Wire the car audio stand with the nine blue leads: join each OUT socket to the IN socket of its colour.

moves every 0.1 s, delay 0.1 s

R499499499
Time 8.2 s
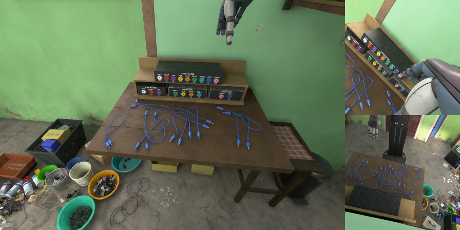C540 R533525361500600500502500600081t513490603i518589604m503590605r489590602l476588586e563499280 E501540

R499498499
R499495499e500495500
R498489499e501489500
R498483499e501483500
R499479498e501480500
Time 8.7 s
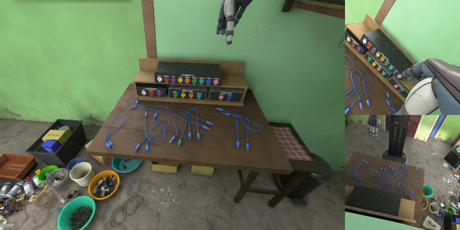C540 R533525361500600500502500600081t513490603i518589604m503590605r489590602l476588586e563500280 E501540

R499475499e499478500
R499471499e498477500
R498473499e498478500
R498477499e500478500
R498477499e500478500
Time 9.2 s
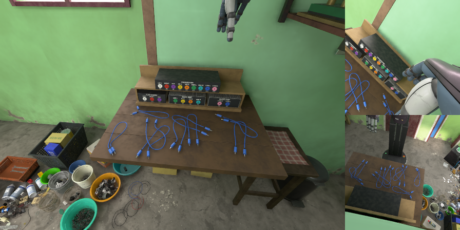C540 R533523361500600500502500600081t513490603i518589604m503590605r489590602l476588586e562500280 E501540

R499478499e501478500
R499478499e501478500
R499478499e501478500
R498476499e500477500
R498477498e501477499
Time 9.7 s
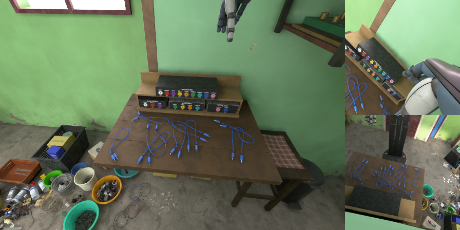C540 R533524361500600500502500600081t513490603i518589604m503590605r489590602l476588586e562499280 E501540

R498478498e501477499
R499477499e501478500
R499476499e500477500
R499478499e500478500
R498478499e500478500
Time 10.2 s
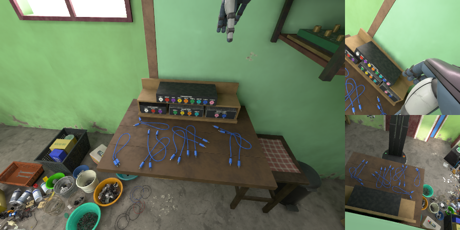C540 R533524361500600500503500600081t513490603i518589604m503590605r489590602l476588586e562499280 E501540

R498478499e500478500
R498477499e501478500
R499476498e501478500
R499477498e501478500
R499479499e501478499
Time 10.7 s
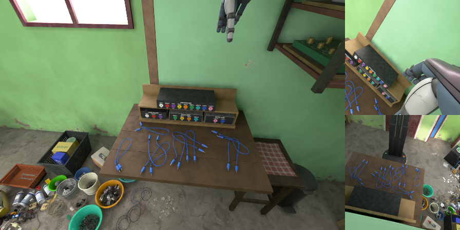C540 R533524361500600500502500600081t513490603i518589604m503590605r489590602l476588586e562499280 E501540

R498483499e502478499
R498487499e503482499
R499492499
R499497499
hold
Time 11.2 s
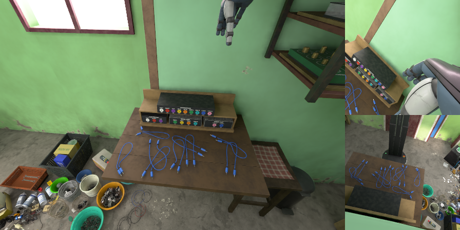C540 R533526361500600500502500600081t513490603i518589604m503590605r489590602l476588586e563499280 E501540

hold
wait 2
R498500499500500501500
R496503500500501503500
R492508501499503507500
R489512502498505511500
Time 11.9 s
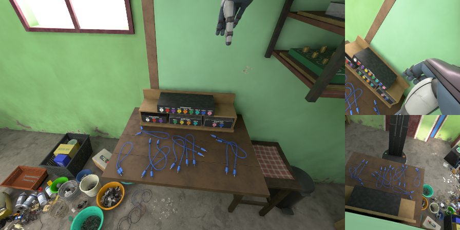C540 R532526362497600500504500600081t513490603i518589604m503590605r489590602l476588586e563500281 E501540

R485516504497507516500
R482519505496509519500
R479523505494511523500
R478525505492513527500
R476526505490516531500
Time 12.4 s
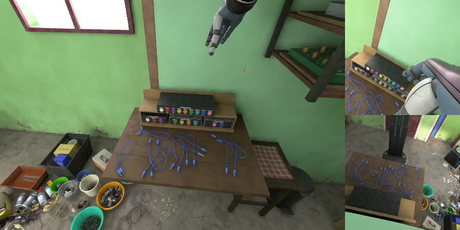C540 R523536364465593495517511598081t513490603i518589604m503590605r489590602l476588586e567506285 E501540

R475526504487519534500
R475527503484522537500
R477526503480524539500
R480526503476527541500
R483526503472530543500
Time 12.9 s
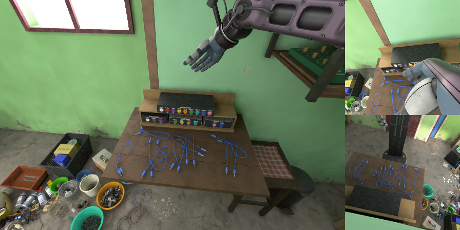C540 R510548367415552498531553579081t513490603i518589604m503590605r489590602l476588586e574518290 E501540

R487526503467532544500e518532506
R493527503463533544500e518534505
R499529504460534545500e518535503
R505532503457535546500e518535501
R510536502454535546500e518534498
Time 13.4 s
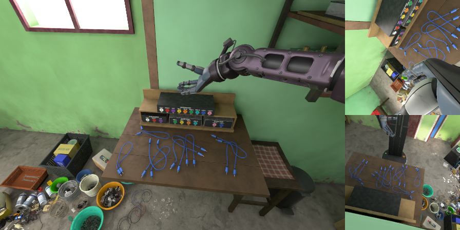C540 R506561371410489543496598517081t513490603i518589604m503590605r489590602l476588586e583534291 E501540

R514540499451535546500e518534495
R518544496449536547500e517533493
R521547492449536546500e517534491
R522551488449536545500
R522551483451536544500
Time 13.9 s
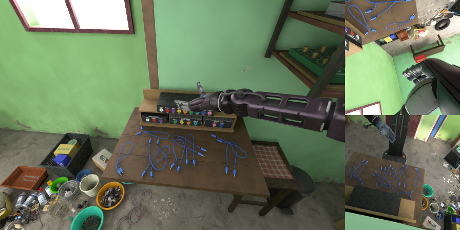C540 R517584371469500595418551473081t513490603i518589604m503590605r489590602l476588586e591552288 E501540

R522552478451536544500e515527485
R522552473453537543500e515524483
R521549470456537541500e514521482
R520547467458537538500e513521481
R519545465461538536500e512519481
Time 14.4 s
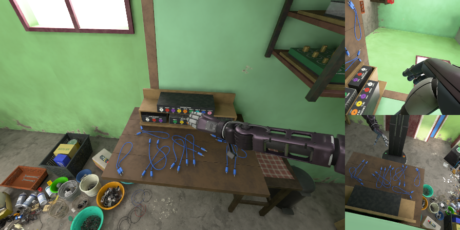C540 R530612359502568574408472528081t513490603i518589604m503590605r489590602l476588586e598564279 E501540

R517540464465537532500e511517481
R516536464468536530500e510513482
R514532464470534527500e509511482
R513528465473533523500e508510483
R512524467477531519500e507507485
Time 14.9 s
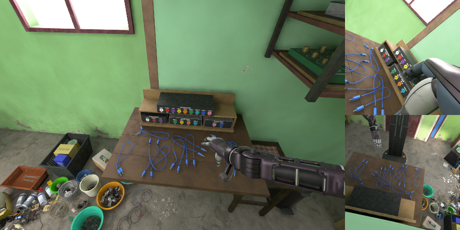C540 R539633339487596525466472590081t513490603i518589604m503590605r489590602l476588586e603571270 E501540

R511521470480528516500e506505487
R511518473483526513500
R508514476486522510500
R507511479488519508500
R505508484491514506500
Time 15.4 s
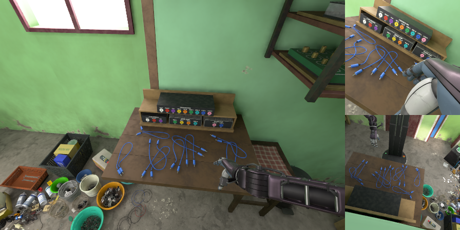C540 R544642324469595505515500599081t513490603i518589604m503590605r489590602l476588586e605574264 E501540

R504506489494510504500
R502504493496506502500
R500501497
hold
hold
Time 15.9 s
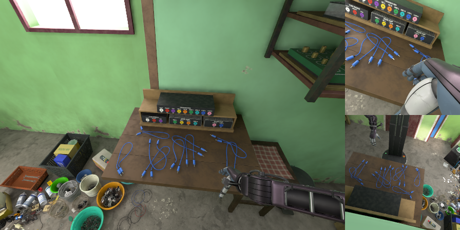C540 R545645320465594502528509596081t513490603i518589604m503590605r489590602l476588586e606574263 E501540

hold
hold
R498499499
hold
hold
R498500500
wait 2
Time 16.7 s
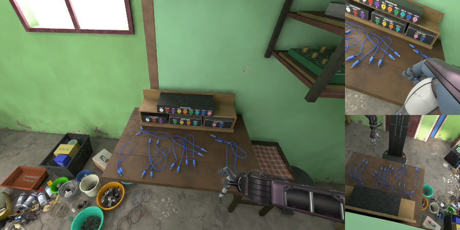C540 R545645320465594502528509596081t513490603i518589604m503590605r489590602l476588586e606575263 E501540

B501501501
B506504505
B515510512
B524516519
B531522526
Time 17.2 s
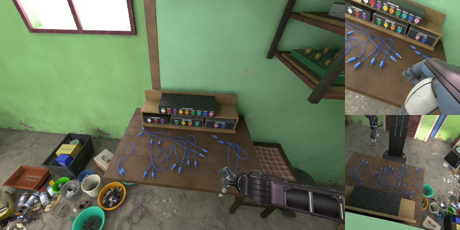C540 R544644321465594502528508596081t513490603i518589604m503590605r489590602l476588586e603575268 E501540

B538528532
B544533537
B549536541
B553539545
B555540546
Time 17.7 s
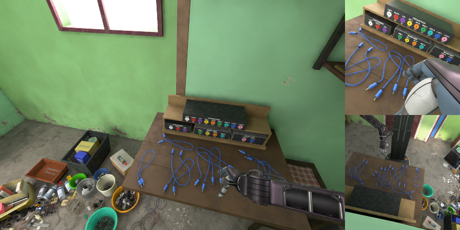C540 R544644320465594502528509596081t513490603i518589604m503590605r489590602l476588586e605575264 E501540

B557542547
B556542547
B554540546
B551538544
B546534539
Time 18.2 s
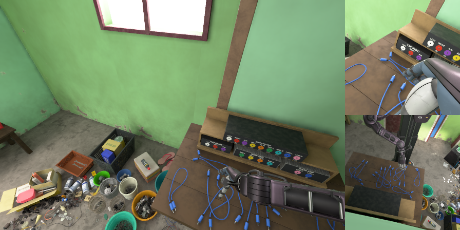C540 R545645320465594501528509596081t513490603i518589604m503590605r489590602l476588586e603575267 E501540

B540529534
B534524528
B527519523
R500499498 B519513516
B510507509
